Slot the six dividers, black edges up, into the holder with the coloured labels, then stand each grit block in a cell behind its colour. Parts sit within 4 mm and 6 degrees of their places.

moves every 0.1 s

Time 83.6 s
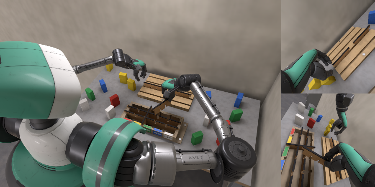C547 R517688414500600503442497582001t514538624i524554626m506555625r490542556l478541551e551638312 L485689455503600499435501424018t515470625i524437626m507437625r490460566l479461559e384650420

R476504487501467501500 L494503524500479501500
R479504488500471501500e497505513 L496503514499487501500
R484504491500478501500e498502510 L498501506500494500500
R490502494500486501500
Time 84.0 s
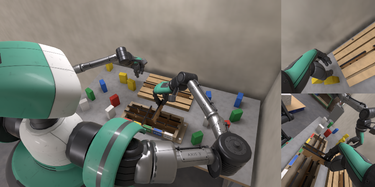C547 R507690408497600503412496547001t514538624i524554626m506555625r490543556l478541551e550640317 L482691464502600498458499409018t515470625i524437626m507437625r490460566l479461559e388650420

R495501497500493501500
hold
L500500500
hold
R500500500
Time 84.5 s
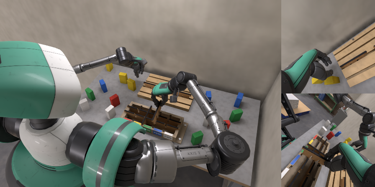C547 R506690408496600503409495541001t514538624i524554626m506555625r490543556l478541551e550640318 L482691464502600499458500409018t515470625i524437626m507437625r490460566l479461559e388650420

R500503500499502501500
R501505500498503502500
R501506500498503502500
R501505500499503502500
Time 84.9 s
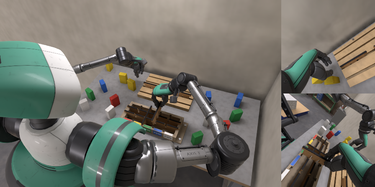C547 R506692408494600501410494544001t514538624i524554626m506555625r490543556l478541551e550641317 L482691464502600499458500409018t515470625i524437626m507437625r490460566l479461559e388650420

hold
R500501499
hold
hold
